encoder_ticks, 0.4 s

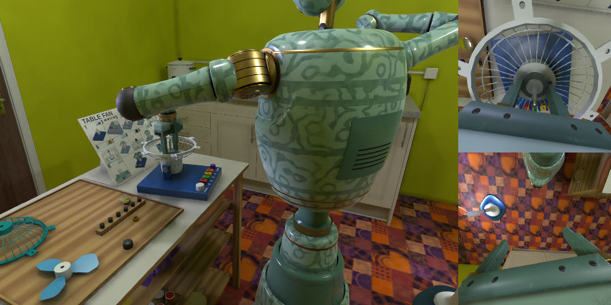R joints 50 117 -25 136 -96 111 -151, 234 -400 402, 0 0 -100, 57 82 1, 110. L joints 66 59 -74 98 106 -101 -80, 457 339 146, 0 0 -100, 51 -86 0, 49. Torso joints 397. Base. Camera -585 618 573, 82 -42 -38, -46 -89 0
2612,3385,1760,3601,954,3307,332,110,2799,2714,1207,3159,3252,904,1134,49,397,0,0,2048

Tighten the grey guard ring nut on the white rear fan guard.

2611,3384,1761,3600,953,3307,332,110,2774,2713,1238,3160,3247,895,786,43,397,0,0,2048
